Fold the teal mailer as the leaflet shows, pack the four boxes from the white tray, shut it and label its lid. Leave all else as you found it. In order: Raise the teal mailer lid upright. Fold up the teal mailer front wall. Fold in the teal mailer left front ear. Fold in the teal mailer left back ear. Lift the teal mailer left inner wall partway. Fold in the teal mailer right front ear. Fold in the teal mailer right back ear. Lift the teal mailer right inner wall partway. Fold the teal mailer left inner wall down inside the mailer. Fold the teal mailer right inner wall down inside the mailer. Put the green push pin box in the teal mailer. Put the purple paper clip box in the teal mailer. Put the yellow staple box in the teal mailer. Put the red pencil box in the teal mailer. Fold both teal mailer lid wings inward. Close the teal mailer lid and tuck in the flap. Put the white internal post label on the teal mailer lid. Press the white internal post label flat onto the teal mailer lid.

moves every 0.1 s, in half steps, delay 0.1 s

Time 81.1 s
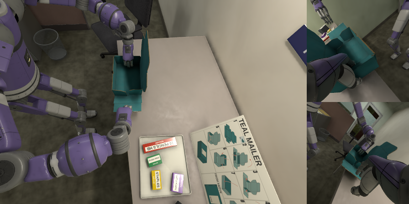C565 R480673303503598518493483598039t515520625i521574625m504574625r487575622e415617253 L473698415499598519493481598006t516459623i521439623m504438624r488436621e413632465

Lt500490497
hold
hold
R504502501
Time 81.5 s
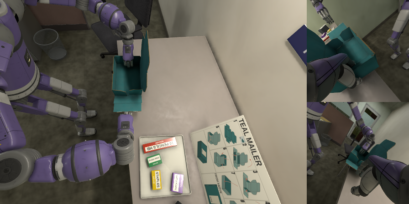C565 R480674300499598518493482598039t515520625i521574625m504574625r487575622e416618253 L473698415499598519493481598006t516459623i521439623m504438623r488436621e413632465

hold
hold
Lt500491497i500501501
Lt500492497i500500501m500499501
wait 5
L496522503501500485500
L496518499498500470500
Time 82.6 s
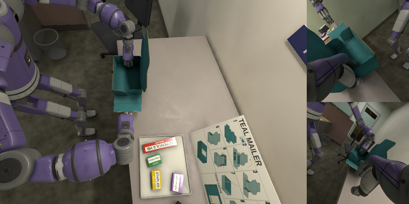C565 R480674300499598518494482598039t515520625i521574625m504574625r487575622e416618253 L473698415503598519492482598007t516460623i521440623m504438624r488436621e411632466

L494514499496500462500
L492512502496502462500
L492512502496502462500
L493512504494502460500
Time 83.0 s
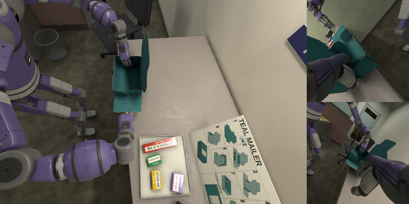C565 R480674300499598518494482598039t515520625i521574625m504574625r487575622e416618253 L473697414530594515489488599007t514460623i521440623m504437624r488436621e401634474

L491512504494504462500
L491514504497504466500
L492514502498504470500
L494512501501502475500
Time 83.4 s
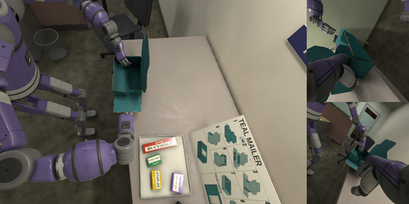C565 R480674300499598518494482598039t515520625i521574625m504574625r487575622e416618253 L472697414550586511489494599007t514460623i521440623m504437624r488436621e393635477

hold
L496512503503500495500
L498510502502500500500
hold
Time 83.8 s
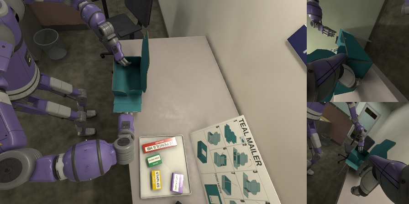C565 R480674300499598518494482598039t515520625i521574625m504574625r487575622e416618253 L472697414558581511489495599007t514460623i521439623m504437624r488436621e389636478

L498512502502500500500
L496512503503500493500
L496514503502500487500
L496514503502500489500
Lt502492498
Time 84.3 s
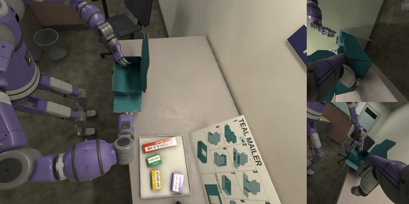C565 R480674300499598518494482598039t515520625i521574625m504574625r487575622e416618253 L472697414563577511488496599007t515460623i521439623m504437624r488436621e386637478

hold
hold
R498544502e501508504 Li500501500m500501500
R495584507498502500500
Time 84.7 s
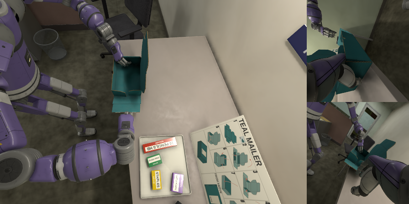C565 R480674300499598518494482598039t515520625i521574625m504574625r487575622e416618254 L472697414563577511488496599007t515459623i521439624m504437624r488436621e387637478

R494588520
R495554534500502500500
R495510548500502500500
R499468555
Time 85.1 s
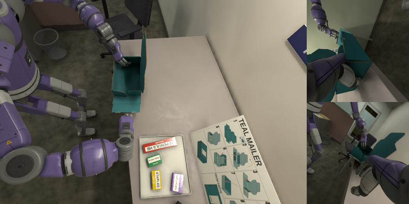C565 R479689305499598517495483598039t515520625i521574625m504574625r487575622e417623256 L472697414563577511488496599007t515459623i521439624m504437624r488436621e387637478

R499446555
R498442560m500503501 Li500502500
R497450564m500504501
R499452567m500503501
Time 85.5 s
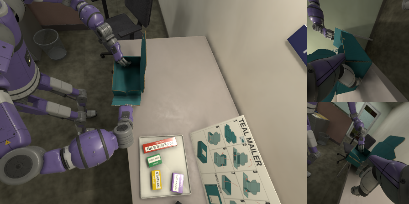C565 R478678317499599517495483598039t515520625i521574625m504573625r487575622e419621256 L472697414563577511488495599006t515459624i521439624m504437624r488436621e387637478

R497462568
R498468570m499502500e524498516
R497474576e529500521
R499482576
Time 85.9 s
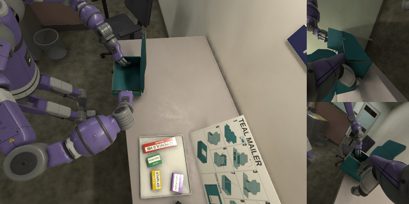C565 R478671330499599517495483598040t515520625i521574625m504575626r487575622e422621258 L472697414563577511488495599006t515459624i521439624m504437624r488436621e387637478

R498498570
R498510564m501500500
R498518560
R497522558
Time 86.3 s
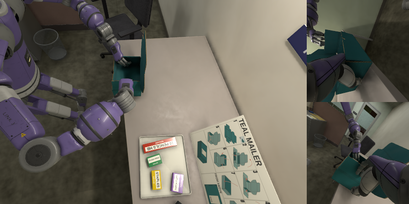C565 R477670345499599517495483598040t515520625i521574625m504575625r487575622e428624264 L472697414563577511488496599006t515460624i521439624m504437624r488436621e387637478

R498528549
R500532539m500502500
R500538520
R501542504
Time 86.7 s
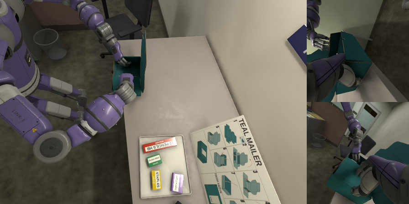C565 R477676355499599517495483598038t515520625i521572625m504574625r487575622e432629271 L472697414563577511488496599006t515460624i521439624m504437624r488436621e387637478

R502550498i500503501
R502552498498500500500e499514506
R500548500487500498500
R501540504477500498500i500499500
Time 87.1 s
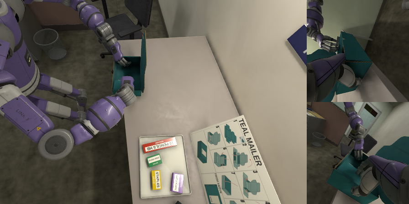C565 R477685356499599516495484599040t515520625i521575626m504575625r487575622e432632272 L472697414563577511488496599006t515460624i521439624m504437624r488436621e387637478

R501534506469500500500m499499501
R501532504465500499500
R500532502463500499500
R500530502465500499500
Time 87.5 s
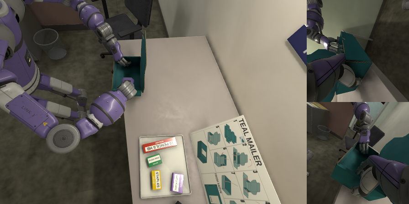C565 R477691356500600498495502600040t515520625i521574626m504574625r487575622e436631277 L472697414563577511488496599006t515460624i521439624m504437624r488436621e387637478

R500518502479502498500
Ri500500499m501499501
R500502498498500500500
R502502498
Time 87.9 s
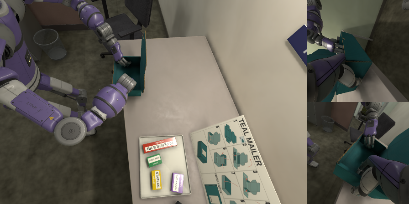C565 R476695356501598483496517598039t515520625i521574625m504574626r487575622e439631281 L472697414563577511488495599006t515460624i521439624m504437624r488436621e387637478

Lt500492497m500501500
R502504500t500503500i500499501m500498500r500497500
R502508498496500499500t500505500i500497501r500495500
R501510496492500500500t500505500i500496500m500499499r500495500
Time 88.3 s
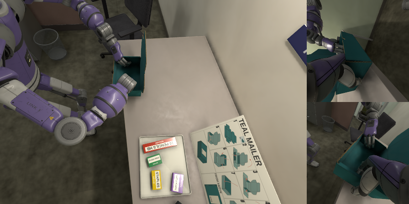C565 R477695356500598482495518598037t515521625i521574625m504572626r487573622e439631282 L472697414563577511488496599006t514460624i521439624m504438625r488436621e387637478

R501510494492500500500t500505500i500494500r500495500
R500510490t500505500i500499500r500499500
R500510488496500501500t500505500m500501501
R502512487t500505500
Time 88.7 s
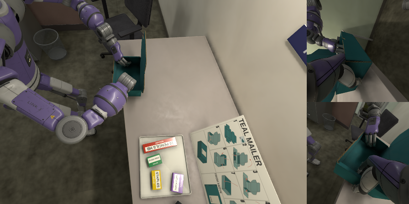C565 R477696355501598479495521598030t515528625i521572626m504572625r487570622e440631282 L472697414563577511488496599006t514459623i521439624m504437625r488436621e387637478

R502512489t500504500
Rt500500499
R502512489t500504498i500495499m500498499
Rt500506498i500494499
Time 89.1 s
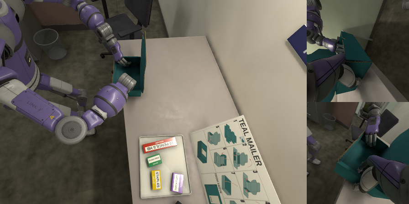C565 R477696355501598479495521598028t515530624i521573625m504573625r487571622e439631282 L472697414563577511488496599006t514459623i521439624m504437625r488436621e387637478

Rm500498500
Rt500506499r500498500
Rt500507498i500494499m500497500
Rt500508498i500493499
Rt501509498i499492499
Rm500496500
R502510489t501511497i499491498m500496499r500497499
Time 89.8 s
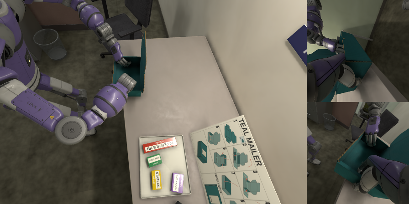C565 R477696355501598479495521598026t515531624i521572625m504573625r487570622e439631282 L472697414563577511488496599006t514459623i521439624m504437625r488436621e387637478

R502510487498502500500t501512496
Rt501513496i500490498m500495499
R502508487502500502500i500490498
R502506489506500501500
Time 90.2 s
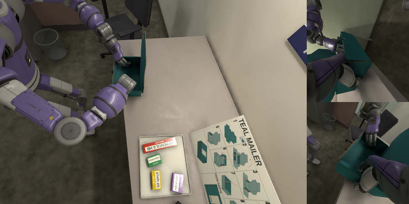C565 R477696354501598480495520598021t515535623i521571625m504571624r487569621e439631281 L472697414563577511488496599006t514459623i521439624m504437625r488436621e387637478

R502506487511500502500t501512496i500489498m500496499
R502506489513502502500t501512496i500488498m500495499r501497500
R502504489513502502500t502512496i499487497m500495499
R502504491513500502500t501511496i499487497m500494499r500496499
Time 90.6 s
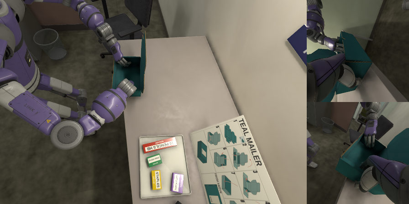C565 R477696353500599488496512599015t515539622i521568625m504569624r488568621e437632278 L472697414563577511488496599006t514459623i521439624m504437625r488436621e387637478

R502502491512500500500t502512496i499487497m500494499r500496499 Lt502492498i500503500
R503500493510500500500i500487496m500494498r500496499
Rt502512496i500486496m500494498r500496499
Rt502512495i500486495m500496499r500499500
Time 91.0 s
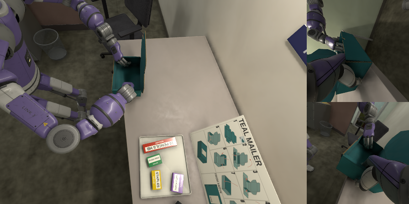C565 R477697351500600495495505600005t516544621i521564624m504565623r488565620e434633276 L472697414563577511489496599006t515459624i521439624m504437625r488436621e387637478

Rt502513495i499485495m500496499r500499500
Rt502514494i499485495m500495499r500498500
Rt502515493i499484494
Rt502516493i499483494m500494498r500497500
R500500502t502517492i499482493m500493497r500497499
Rr500496499
Lt501491497i500504499
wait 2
R497506505497500484500t502513495i499487496m500495498
R495512507496502468500t501510497i499489497m500496499r501498499
